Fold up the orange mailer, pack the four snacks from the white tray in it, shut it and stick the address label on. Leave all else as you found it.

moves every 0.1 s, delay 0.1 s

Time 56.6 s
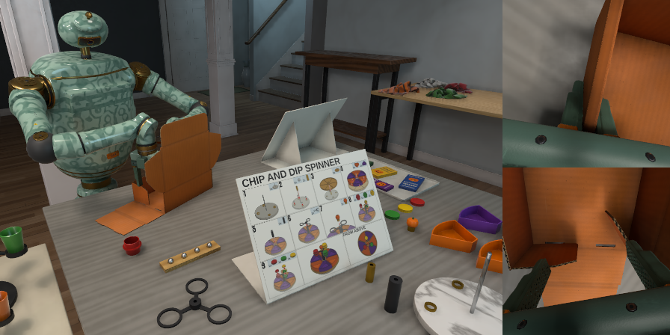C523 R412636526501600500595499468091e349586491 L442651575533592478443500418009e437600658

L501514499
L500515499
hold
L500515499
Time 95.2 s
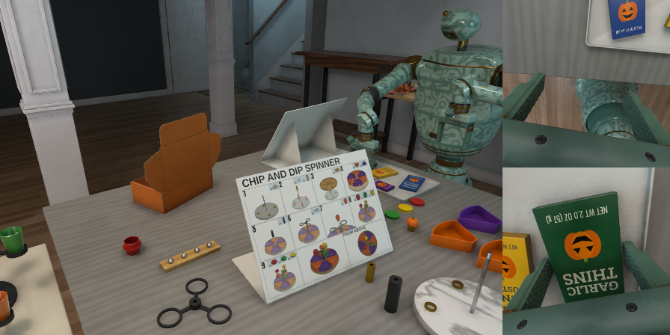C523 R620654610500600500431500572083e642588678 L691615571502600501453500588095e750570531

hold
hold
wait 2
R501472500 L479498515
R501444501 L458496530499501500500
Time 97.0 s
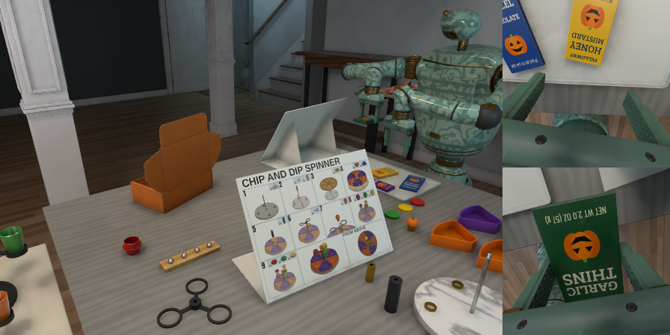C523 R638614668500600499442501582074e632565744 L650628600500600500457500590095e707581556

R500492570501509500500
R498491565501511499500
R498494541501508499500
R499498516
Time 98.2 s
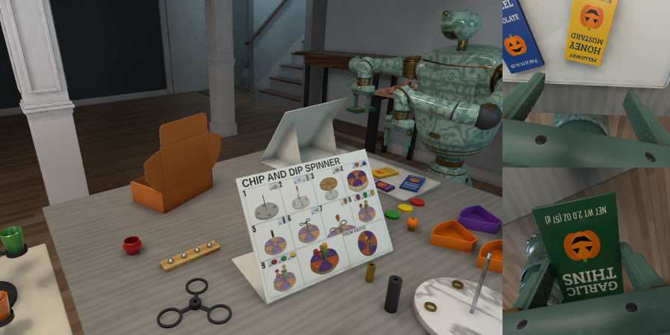C523 R638611697500600500454500589074e648561769 L650628600500600500457500590095e707581556

hold
hold
L488512492500500500491
L476525483500499500484
L472533480
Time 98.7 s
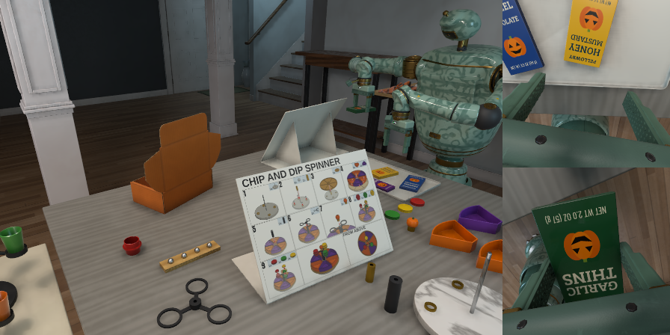C523 R638610697500600500454500589074e648561769 L647632598501600500457500590079e706584558

L475534483
L484535489
L493533495499500502500
L498525498
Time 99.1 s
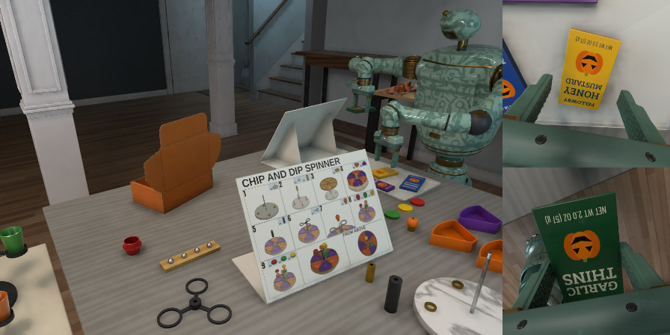C523 R638611697500600500454500589074e648561769 L638646592501600501456500590079e705592564

L499515500
L500510500
L501509500
hold
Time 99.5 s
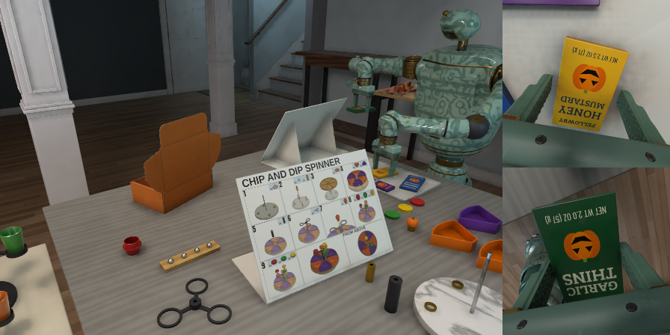C523 R638611697500600500454500589074e648561769 L638653592500600500456500590079e705594565

L500501500
hold
L500500500500500500476
hold
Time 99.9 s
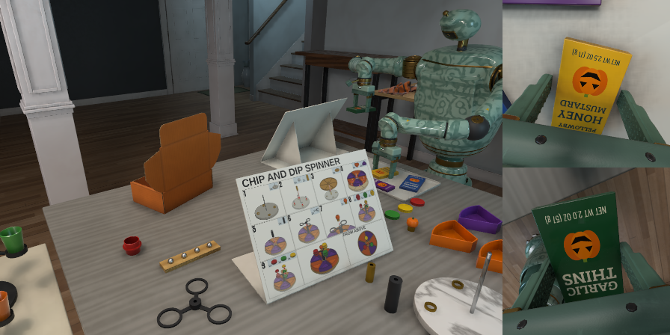C523 R638611697500600500454500589074e648561769 L638654592500600500456500590077e705595566

hold
hold
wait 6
L501473500
L502446500
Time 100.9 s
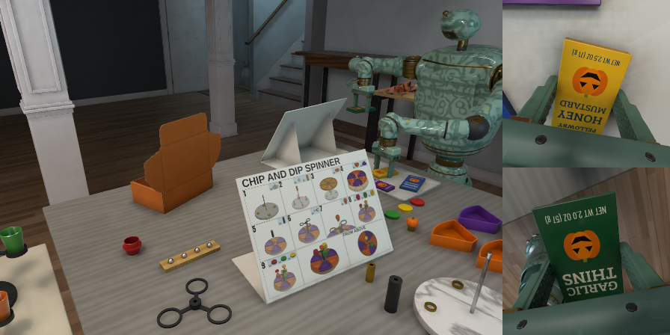C523 R638611697500600500454500589074e648561769 L638651592500600500456500590064e705593564

L507432498
L515435495
L529445489
L543456484500499499500
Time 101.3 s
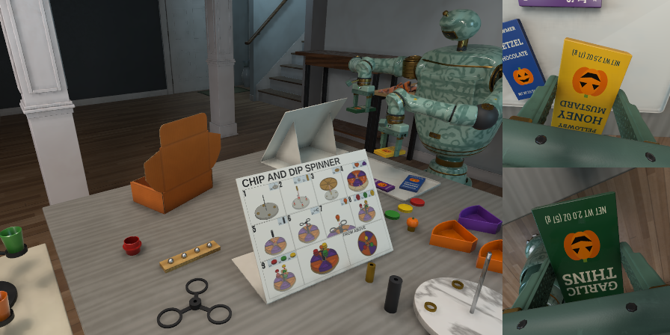C523 R638611697500600499454501589074e648561769 L644625589499600500456500590064e707579554

L554467480e538479462
L559477478501499498500e545485465
L562486476e552489468
L563492476501499498500e557491472
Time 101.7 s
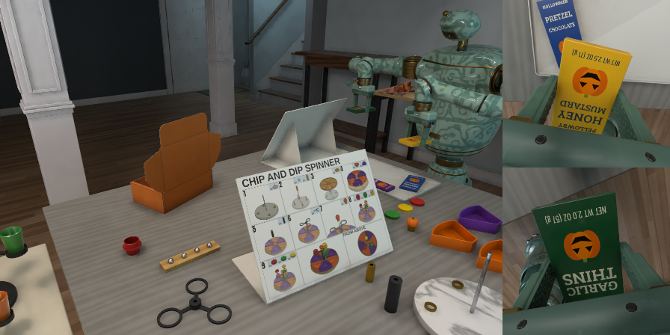C523 R638611697500600499454501589074e648561769 L667614580499600500455500589064e726572539

L563499476e561495477
L559502478500499499500e561497483
L538502486
L515501495
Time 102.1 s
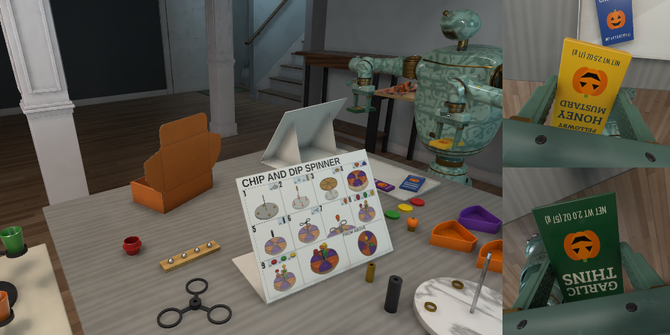C523 R639610697500600500454500589074e648561769 L689614571499600500454499589064e749571531

L502500500
hold
hold
B500498501
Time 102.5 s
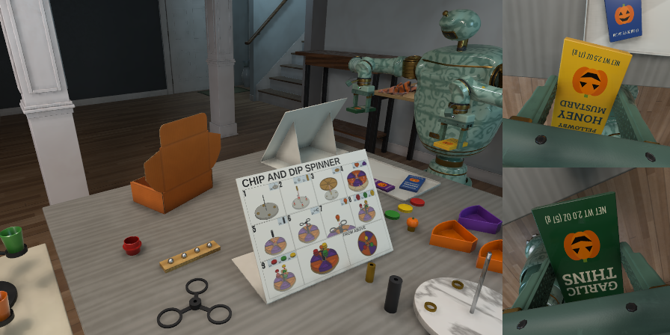C523 R638611697500600500454500589074e648561769 L690615571500600500454500589064e749571531

B499495502
B499491504
B499488506
B498484508
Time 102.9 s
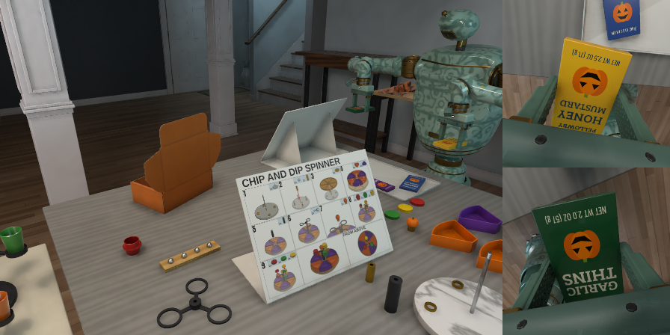C523 R637611699500600500453500588074e646561771 L690615573500600500453500588064e750571534

B497480510
B497476512
B497473514
B497469515
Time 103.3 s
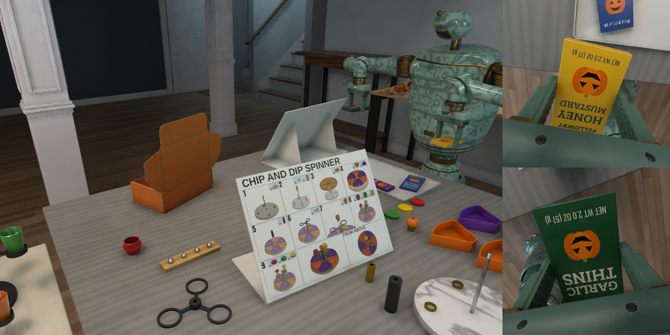C523 R633611704500600500450500586074e639561776 L690615580500600500450500587064e751571543

B497466517
B496463518
B495460519
B495457521
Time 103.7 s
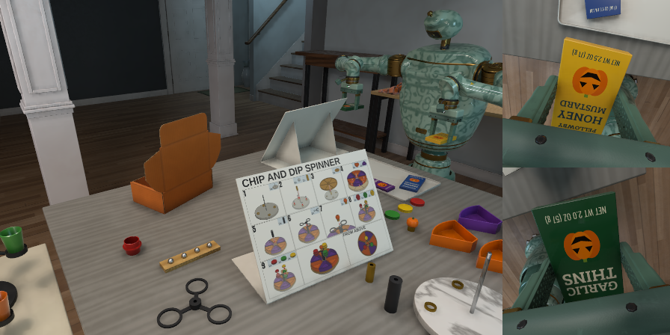C523 R625611712500600500445500584074e628561785 L689615591500600500445500584064e752571558

B496455523
B495452524
B495449525
B495447526
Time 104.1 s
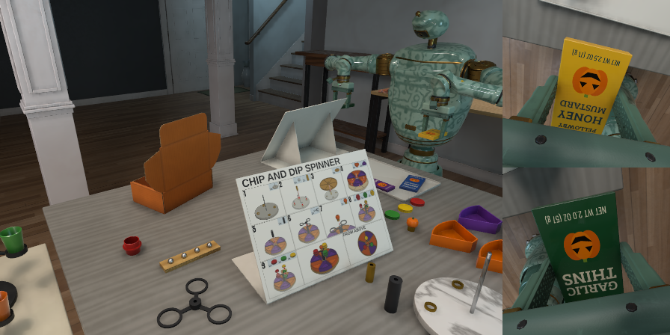C523 R615611722500600500440500580074e612561794 L687615606500600500440500580064e752571577

B495445527
B494444527
B494442528
B494440529
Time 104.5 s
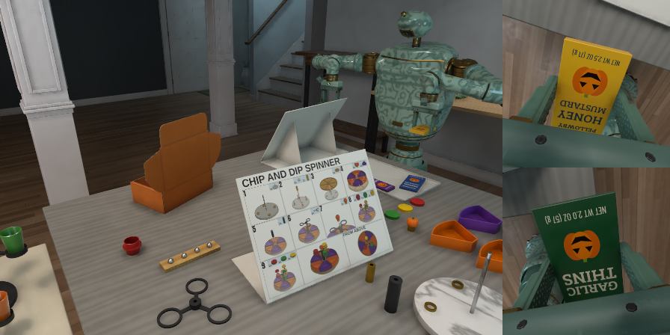C523 R602611732500600500433500575074e594561805 L683615623500600500434500575064e750571599

B494440530
B494439530
B494438530
B494437531
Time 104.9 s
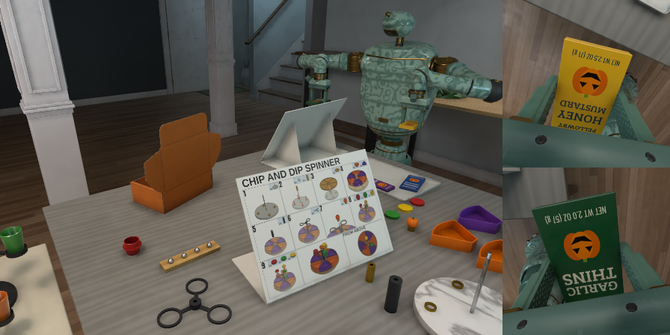C523 R587611743500600500427500568074e572561814 L677615641500600500427500569064e747571623

B494437531
B494437531
B494438530
B494439530
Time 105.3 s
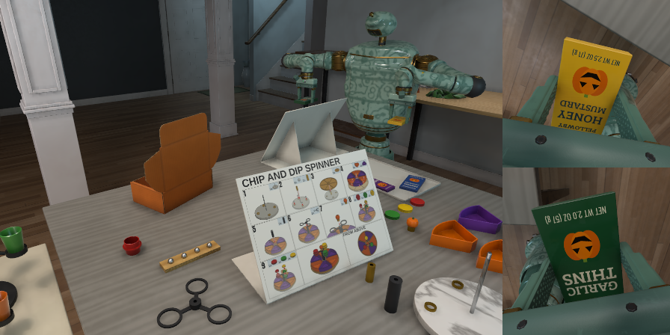C523 R571611752500600500421500562074e550561822 L670615659500600500421500562064e740571648

B494439530
B494440530
B494441529
B494442528
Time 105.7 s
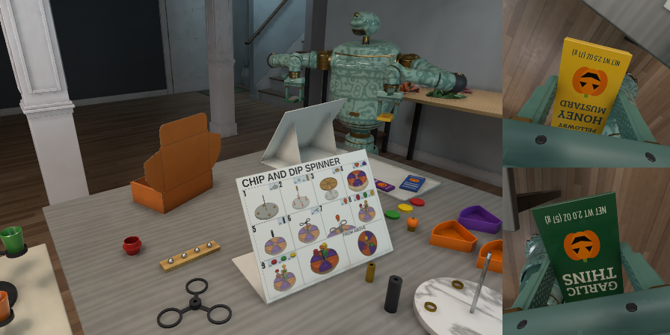C523 R554611760500600500416500554074e527561827 L661615676500600500416500555064e733571670

B495444527
B495446527
B495448526
B495450525
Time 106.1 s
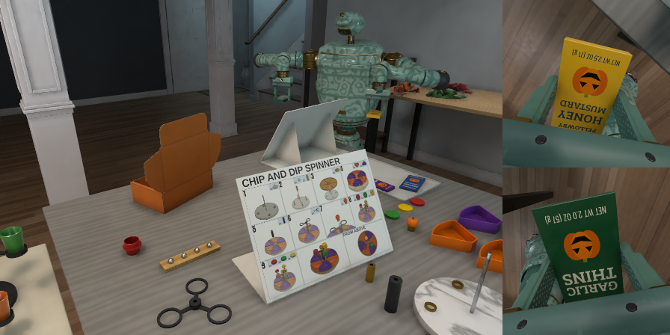C523 R539611765500600500412500548074e507561830 L652615690500600500412500548064e724571690

B495453523
B495456521
B496458520
B496461519
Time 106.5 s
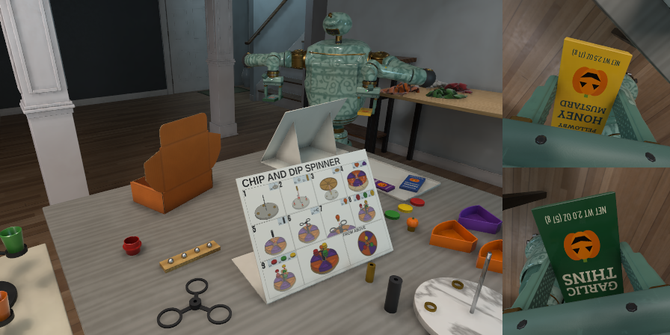C523 R526611769500600500409500542074e490561832 L644615701500600500409500542064e715571706

B496464518
B496467516
B497471514
B497474513
